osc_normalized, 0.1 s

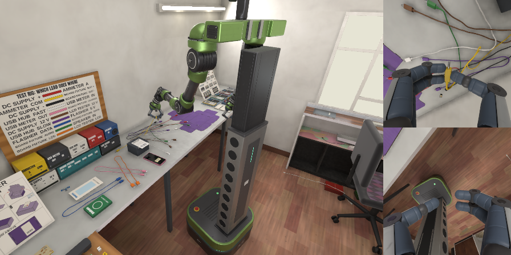R 277 -349 922, -4 -3 -100, -38 -92 4, 27, tips 0 -22 129, 12 22 131, -12 22 131. L 637 163 953, 0 -4 -100, 52 85 -4, 6, tips 0 13 127, 12 -10 130, -12 -10 130. Base. Camera -677 971 1757, 64 -58 -50, -67 -74 2

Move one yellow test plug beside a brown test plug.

[-0.002, 0.007, 0.003, 0.000, 0.000, 0.000, 0.58, 0.000, 0.000, 0.000, 0.000, 0.000, 0.000, 0.000, 0.000, 0.000, -0.002, 0.007, 0.000, 0.000, 0.000, 0.000, 1.00, 0.000, 0.000, 0.000, 0.000, 0.000, 0.000, 0.000, 0.000, 0.000, -0.001, 0.003, 0.000]
